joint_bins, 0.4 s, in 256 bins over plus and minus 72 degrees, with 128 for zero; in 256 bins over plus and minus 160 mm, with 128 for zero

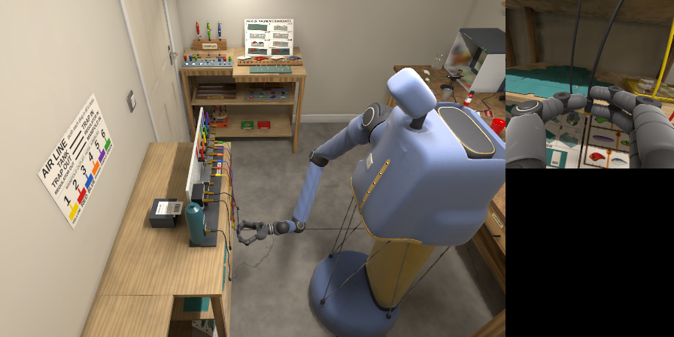R joints 19 33 -81 89 63 -15 123, 733 -133 556, 99 10 -7, 10 -99 6, 5, tips 0 -16 158, 15 9 160, -15 13 160. Torso joints 651. Base. Camera 656 935 2076, -1 -73 -69, -100 1 0

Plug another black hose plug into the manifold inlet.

141 153 116 149 99 139 116 0 128 128 128 128 128 128 128 128 128 128 128 128 128
